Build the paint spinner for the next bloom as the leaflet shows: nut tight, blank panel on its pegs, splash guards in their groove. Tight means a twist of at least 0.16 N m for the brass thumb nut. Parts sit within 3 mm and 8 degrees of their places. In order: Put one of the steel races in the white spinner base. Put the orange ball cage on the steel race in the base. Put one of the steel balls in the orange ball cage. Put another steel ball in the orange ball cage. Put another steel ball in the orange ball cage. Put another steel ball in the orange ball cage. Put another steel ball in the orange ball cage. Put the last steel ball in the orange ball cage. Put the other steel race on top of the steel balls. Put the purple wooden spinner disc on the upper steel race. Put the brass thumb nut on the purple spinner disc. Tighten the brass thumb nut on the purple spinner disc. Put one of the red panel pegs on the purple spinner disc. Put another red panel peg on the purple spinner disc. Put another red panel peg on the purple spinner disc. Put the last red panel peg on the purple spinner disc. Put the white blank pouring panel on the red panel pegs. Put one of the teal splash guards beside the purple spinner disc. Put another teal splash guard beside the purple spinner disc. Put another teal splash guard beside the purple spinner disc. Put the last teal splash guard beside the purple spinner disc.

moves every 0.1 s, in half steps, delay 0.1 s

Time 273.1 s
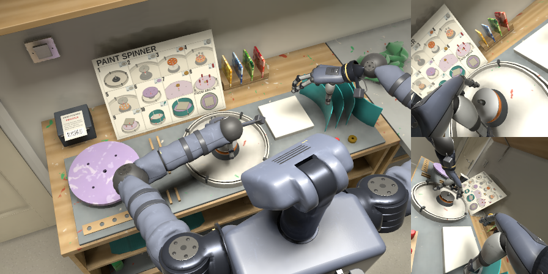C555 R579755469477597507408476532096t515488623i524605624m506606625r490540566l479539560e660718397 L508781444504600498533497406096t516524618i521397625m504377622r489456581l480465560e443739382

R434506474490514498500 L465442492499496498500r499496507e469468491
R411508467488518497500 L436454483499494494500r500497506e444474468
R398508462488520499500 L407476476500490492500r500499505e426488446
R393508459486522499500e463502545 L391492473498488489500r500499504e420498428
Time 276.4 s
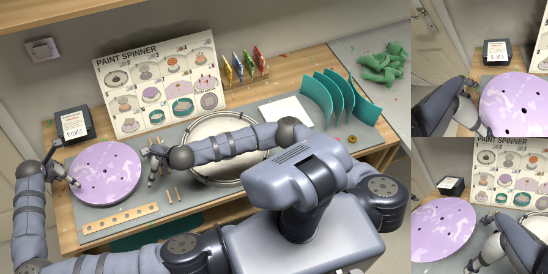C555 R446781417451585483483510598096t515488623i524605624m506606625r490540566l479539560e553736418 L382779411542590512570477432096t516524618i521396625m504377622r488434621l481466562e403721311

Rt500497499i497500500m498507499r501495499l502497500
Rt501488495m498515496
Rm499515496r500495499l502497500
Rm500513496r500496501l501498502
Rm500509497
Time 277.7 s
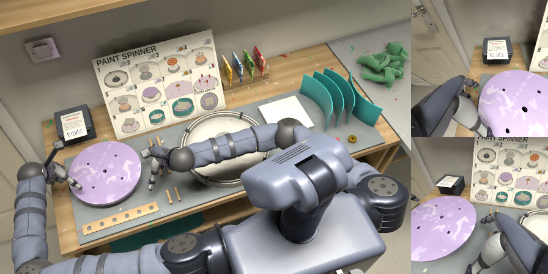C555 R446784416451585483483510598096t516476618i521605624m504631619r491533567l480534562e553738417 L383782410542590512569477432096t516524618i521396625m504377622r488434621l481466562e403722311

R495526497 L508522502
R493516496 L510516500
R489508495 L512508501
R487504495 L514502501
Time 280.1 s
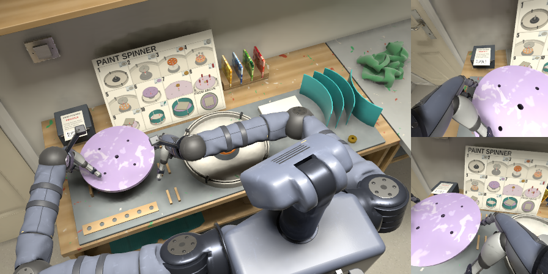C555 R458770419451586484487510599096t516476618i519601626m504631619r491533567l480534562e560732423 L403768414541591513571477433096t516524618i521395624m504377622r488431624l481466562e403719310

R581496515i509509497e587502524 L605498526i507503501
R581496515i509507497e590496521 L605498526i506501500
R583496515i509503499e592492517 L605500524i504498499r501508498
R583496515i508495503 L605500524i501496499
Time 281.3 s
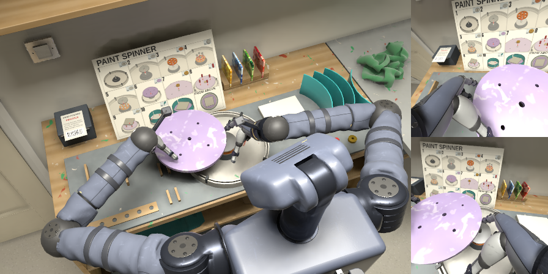C555 R515770434451586484487511599096t516476618i519609623m504631619r491533567l480534562e620730426 L460768429541590512570477433096t516524618i520394624m504377622r490436621l481466562e408730340

R581496513e592478456 L603496524i501505502
R575496511e585476454 L598498521i501506502
R568498510 L590498521i501507502
R554500508 L576502518
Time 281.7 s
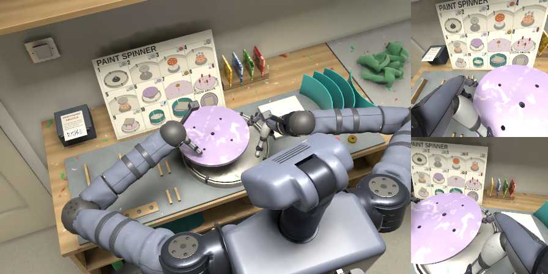C555 R533770438451586484487511599096t516476618i519609623m504631619r491533567l480534562e639725417 L478768433541590512570477433096t516524618i521395625m504377622r490437621l481466562e416734355

R538504505 L563506513i502506502
R519506498 L541508508i502506502
R501508494 L526510504
R492508492 L516508502i502505501
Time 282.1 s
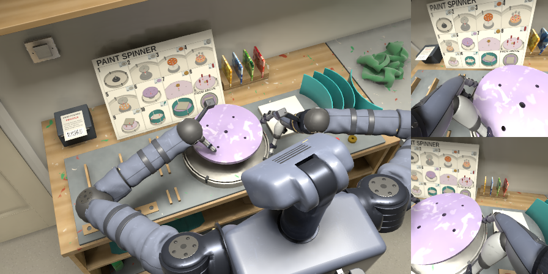C555 R542772440451586484487511599096t516476618i518609623m504631619r491533567l480534562e649723409 L487770435541590512571477433096t516524618i521396625m504377622r490438620l481466562e423737364

L512504501i502502501
Li502500500
Li501504501
Li500504501
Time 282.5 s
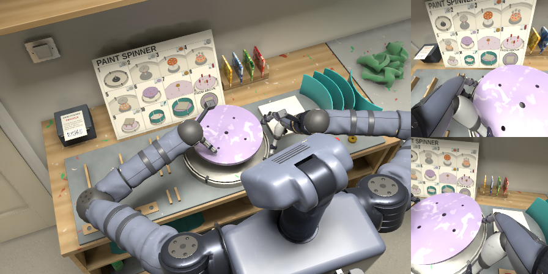C555 R542773440451586484487511599096t516476618i518609623m504631619r491533567l480534562e649724409 L487771436541590512571477433096t516524618i522395624m504377622r490437621l481466562e423737364

Li500506502
R488498491 Li499506502
R487500487501494504500 L510500500502504499500
R485502484 L508502500502506499500
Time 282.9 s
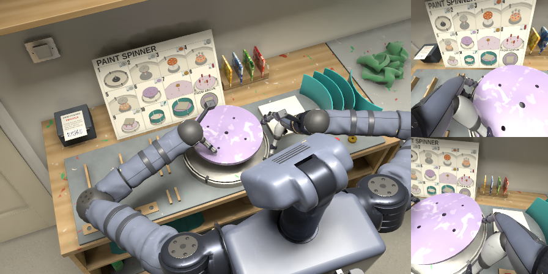C555 R542773440451586484487511599096t516476618i518609623m504631619r491533567l480534562e649724409 L487771436541590512571477433096t516524618i520396625m504377622r490438621l481466562e423737364

R484502482501496502500 L506504499502508499500i501502501
R482502481501496502500 L504504501i502499500
R483504484 L506506499503506497500i503497499
R486506489 L510506500i504495498
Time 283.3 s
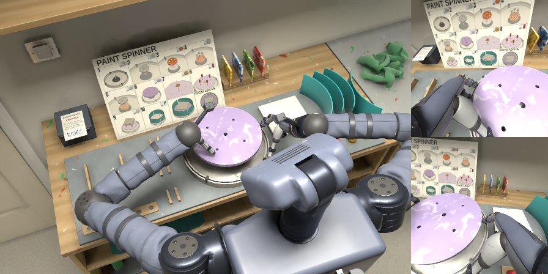C555 R541774438450586486490510599096t516476618i518609623m504631619r491533567l480534562e648725410 L486772435541590512568478431096t516524618i521395625m504377622r490437621l481466562e421738362

R490508491501492502500 L512508501i503494498
R490508491 L512510501500502498500
R490508491 L512510501i500496498
R487508493 L512508501i498500500
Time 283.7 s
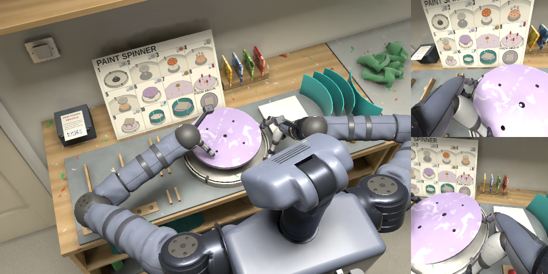C555 R541776438450586486490510599096t516476618i518609623m504631619r491533567l480534562e648726409 L486774435541590512568478430096t516524618i524391623m504377622r490436621l481466562e421739361

R487506493 L512506501i498503501
R490504491 L512506503
R490504491 L512504503i499502501
L512504501
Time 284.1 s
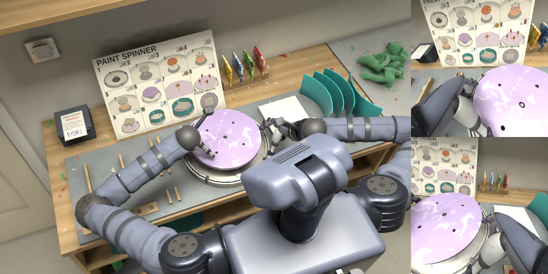C555 R541778438451586486490510599096t516476618i518609623m504631619r491533567l480534562e648727409 L486776435541590512568478430096t516524618i522393624m504377622r490436621l481466562e422740361

R488500491
R488498491
Li500501500
hold
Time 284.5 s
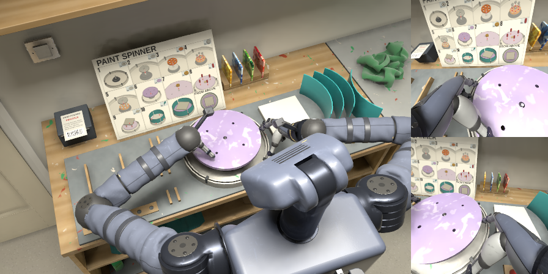C555 R541779438451586486490510599096t516476618i518609623m504631619r491533567l480534562e648728409 L486777435541590512568478430096t516524618i521394624m504377622r490437621l481466562e422740361

hold
R489500493 L512500501i501499500
R489504493 L513502499i502495498
R489506493 L513504499i502494498
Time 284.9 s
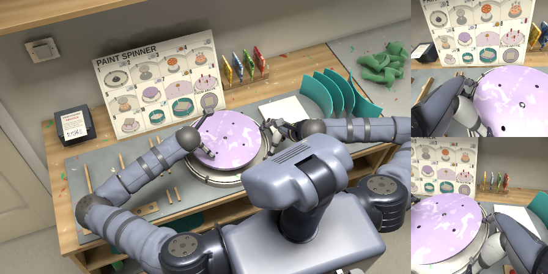C555 R541780439451586486490510599096t516476618i519609623m504631619r491533567l480534562e648728409 L486777435541590512568478430096t516524618i521394624m504377622r490437621l481466562e422740360

R488504491501492504500 L512506501i502494497
R488502491 L512506503i501494498
R490502491 L512504501502502499500i499500500
R491500494 L508500500i499503501
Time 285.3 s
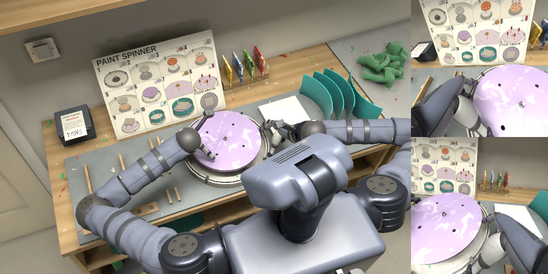C555 R541781438450586486490510599096t516476618i518609623m504631619r491533567l480534562e648729409 L486779435541590512568478430096t516524618i522389622m504377622r490436621l481466562e422741360

R495498495 L504498499
R501498496 L499498498e495492497
R507498497 L493498494
R510496500i506496502 L487498493
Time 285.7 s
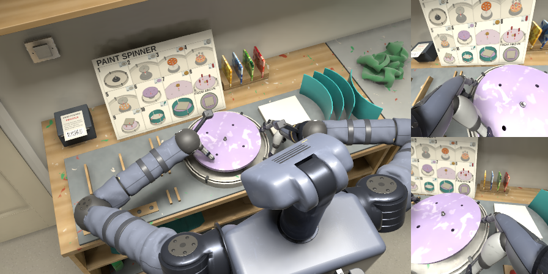C555 R542781439450585486489510599096t516476618i522607624m504631619r491533567l480534562e649728408 L486779435542590512568478430096t516524618i522394624m504377622r491438621l481466562e421741359

R514494501i505496502 L483496492
R514490503i504496501 L481492494
R513486505 L483486494
R509472504i501500500 L490472498
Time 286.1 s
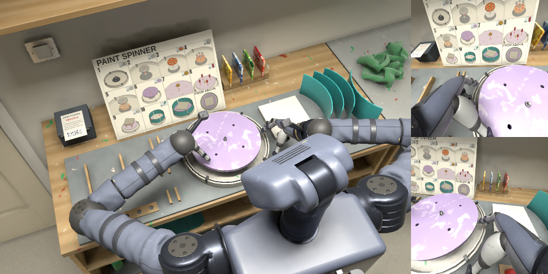C555 R545780439450585485487509599096t516476618i527600626m504631619r491533567l480534562e651727406 L482778433542590513568478430096t516524618i522394624m504377622r491442619l481466562e419739357

R508462502 L494462499
R504470499e504482499 L496470499
Re502490500 L499488498
hold
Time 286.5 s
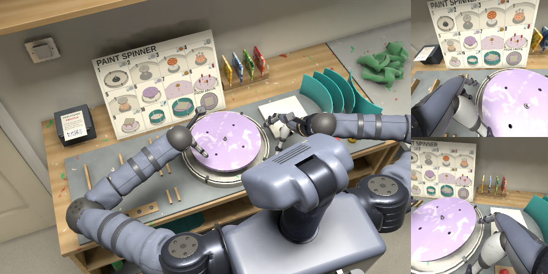C555 R546774439449585485486509599096t516476618i528601626m504631619r491533567l480534562e653723405 L481772433542590513568478430096t516524618i522394624m504377622r491442619l481466562e418737356

hold
R501486502t499515506i496500500m501480506r499508499l499505498 L496498499500504502500
R504470501500498498500t499523506i496492499m502463506 L490494498499508504500
R514454501501494496500i496491499m502467505 L481490495501518506500
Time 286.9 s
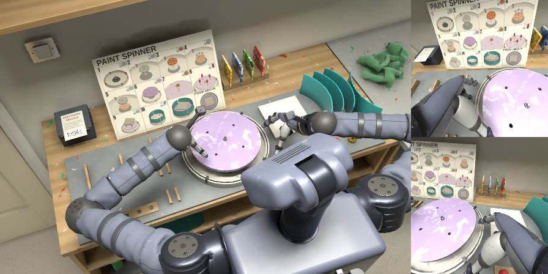C555 R547772440450585485486509599096t516482621i526601626m505621622r490537567l480536561e653723405 L481771433541590511566479428096t516524618i522394624m504377622r491442619l481466562e417736356

R530450505501490494500i499492499 L471488491504526511500
R555464509505484489500t500512500i500491499m500489500 L466486488505530513500
R577484512508476485500t500512500i500487500m500488500 L466484488505534515500
R595496514508470481500t500513500i500488500m500488500 L466482488505536515500
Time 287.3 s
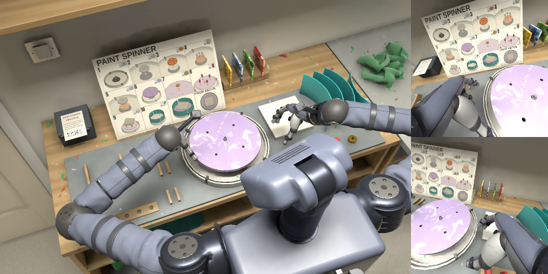C555 R558764441459589482475508597067t515506624i524585625m506589625r490540566l479539560e660716397 L473769430534594505550487415096t516524618i522394624m504377622r491442619l481466562e412732349

R603498518511468480500t500512500i500494500m500488500 L464484488505534513500
R605498516513468480500t500504500i500496500m500495500 L462486487507534512500
R606498514513468480500t500503500m500495500 L462486487509534512500e479474456
R606498514515468481500t500498500i500499500m500499500 L462484487509534512500
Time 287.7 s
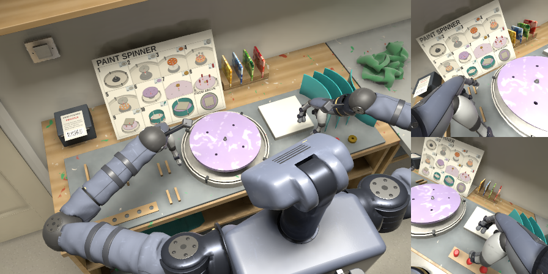C555 R578764445474595482457505590049t515515624i524578625m506579625r490540566l479539560e667713387 L466766428526596503530494405096t516524618i522394624m504377622r491442619l481466562e409729343

R605498516515468481500t500508499i500496499m500495499r500500499l500501499 L462484487509534512500
R605500516517468481500t500502500i500499500m500498500 L462486487510534511500
R604500514516468483500t500510499i499495500m500495499 L462486487512532511500
R596500512516472485500t500499501i500501501m500501501 L462486487512532511500
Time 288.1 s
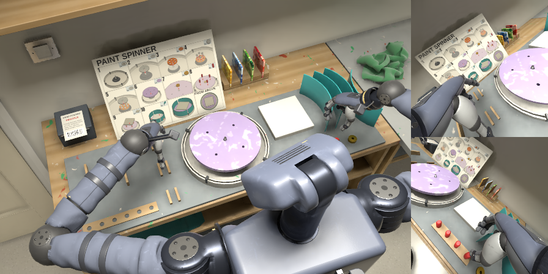C555 R601764448490599489438502578042t515518624i524575625m506576625r490540566l479539559e671710375 L458763425518598504506503400096t516524618i522394624m504377622r491442619l481466562e405724333

R586504510515476489500t500498500r500500501 L462486485512534509500
R568518510512480491500 L462486485513534507500
R550538507510484492500t500498500 L462486487513532507500
R528566504e501508502 L462486487513532507500
